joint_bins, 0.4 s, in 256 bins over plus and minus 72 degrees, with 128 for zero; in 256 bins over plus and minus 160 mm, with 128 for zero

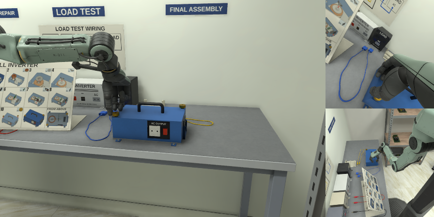R joints 16 16 76 36 -84 -78, 589 -22 108, -1 0 -100, 49 87 -1, 35, tips 27 27 149, 31 81 150, 8 81 150, -13 48 79. Torso joints 831. Base. Camera 475 -901 381, 31 90 -30, 95 -33 0

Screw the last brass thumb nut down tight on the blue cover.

129 133 120 128 129 126 56 124 130 127 128 128 128 128 128 128 128 128 128 128 128 128 128
